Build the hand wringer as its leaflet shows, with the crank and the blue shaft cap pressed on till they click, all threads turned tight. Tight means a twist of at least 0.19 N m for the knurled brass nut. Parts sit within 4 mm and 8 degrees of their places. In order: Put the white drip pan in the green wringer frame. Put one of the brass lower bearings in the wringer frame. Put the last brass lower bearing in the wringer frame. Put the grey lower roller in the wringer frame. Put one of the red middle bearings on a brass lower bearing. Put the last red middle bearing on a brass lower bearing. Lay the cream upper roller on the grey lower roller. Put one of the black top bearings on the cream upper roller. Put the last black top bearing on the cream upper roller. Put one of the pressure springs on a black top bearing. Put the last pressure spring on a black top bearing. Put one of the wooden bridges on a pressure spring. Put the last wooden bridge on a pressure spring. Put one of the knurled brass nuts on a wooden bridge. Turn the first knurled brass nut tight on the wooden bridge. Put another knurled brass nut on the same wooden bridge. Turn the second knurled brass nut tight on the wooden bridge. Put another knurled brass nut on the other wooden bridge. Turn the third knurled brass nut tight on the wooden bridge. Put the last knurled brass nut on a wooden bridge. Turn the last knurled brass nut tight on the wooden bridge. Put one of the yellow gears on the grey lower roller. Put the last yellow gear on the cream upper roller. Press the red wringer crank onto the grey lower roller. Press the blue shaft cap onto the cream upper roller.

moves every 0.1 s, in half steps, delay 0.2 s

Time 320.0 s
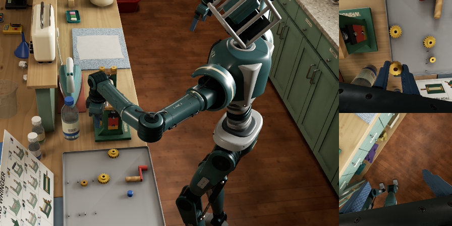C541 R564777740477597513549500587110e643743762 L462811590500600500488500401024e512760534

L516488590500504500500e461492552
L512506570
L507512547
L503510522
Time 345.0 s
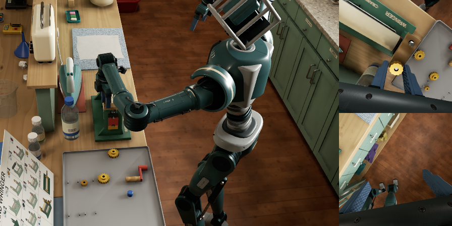C541 R564777740477597513549500587110e643743762 L466810616500600501558500419031e500764549

L500500500500382500500
L500500500500398500487
L500500500500480500500
L500500500500568500500
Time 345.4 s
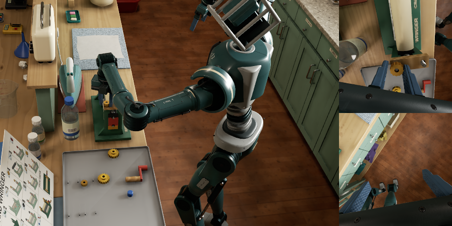C541 R564778740477597512549500587110e642744762 L466810616500600500600500492031e500764549

L496500499500610500500
L496500499502620501500e500492500
L496500499502620501500
L496500499500620500490
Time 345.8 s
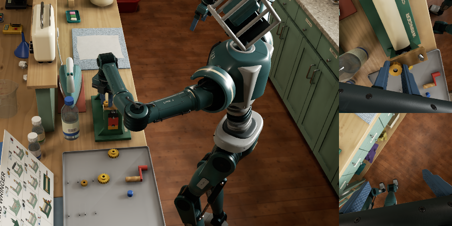C541 R564777740477597513549500587110e642744762 L466810616501600500586499448024e500764550

L496500501499622502500
L496500501499622502500
L496500501499620502500
L496500501500620500500
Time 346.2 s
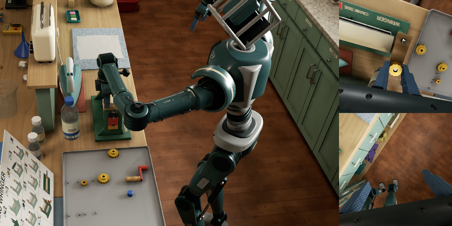C541 R564777740477597513549500587110e642744762 L466810616501600500514500401024e500763549

L496500501500620500500
L496500501502620501500e501494498
L496500501502620501500
L496500501502620501500
